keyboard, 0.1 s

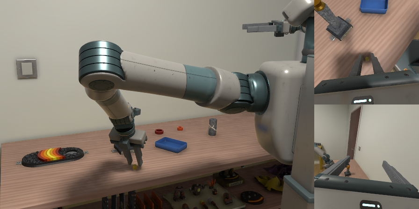R 410 9 1439, -99 7 12, 11 -8 99, 128. L -76 523 1108, 15 89 44, 94 0 -33, 32. Base. Camera 552, 0 25 97, 100 -2 0

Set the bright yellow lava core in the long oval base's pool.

L> f1
